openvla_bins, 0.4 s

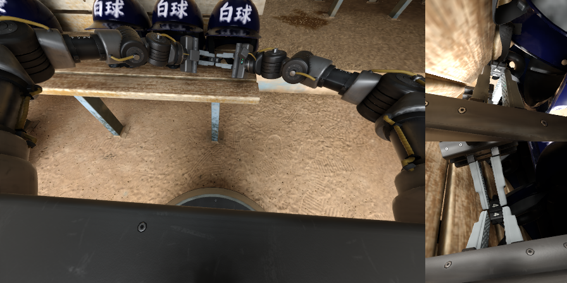R 28 -321 600, -83 -32 46, 11 -90 -42, 22. L -8 -326 602, 81 -17 56, 10 -91 -41, 18. Head 4 59. Camera 394, 0 -52 -86

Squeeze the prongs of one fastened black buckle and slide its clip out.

121 127 129 128 128 128 1 128 128 128 128 128 128 0 128 128
